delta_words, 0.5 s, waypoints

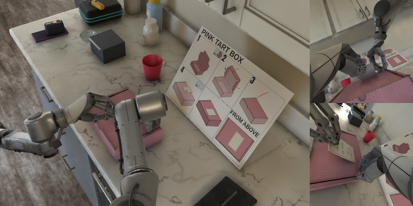R -13 895 786, 1 100 0, 6 0 100, 12, tips 16 36 134, 25 65 135, 7 65 135, -11 65 131. L -133 855 802, 85 48 22, -42 86 -28, 0, tips 17 -42 134, 25 -54 136, 6 -55 136, -12 -51 132. Base. Camera 976, 0 71 70, 100 0 0

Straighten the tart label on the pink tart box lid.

R down 4 tipaway 0 open 1t500500500i500501500m500500500r500500500 L right 12 up 23 away 8t500490497i499506498m500505498r500500500
